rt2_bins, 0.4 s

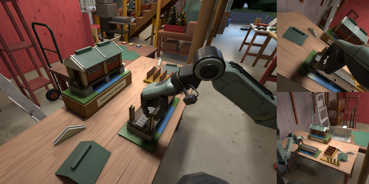R 250 414 145, -2 2 -100, 62 78 0, 5, tips 20 39 148, 22 71 151, 8 54 76, -13 51 68. Base. Camera -82 532 508, 79 -15 -59, -17 -98 2

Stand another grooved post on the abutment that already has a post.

0 128 128 129 128 128 128 236 128 124 128 127 132 128 128 128 128 128 128 129 128 128 128
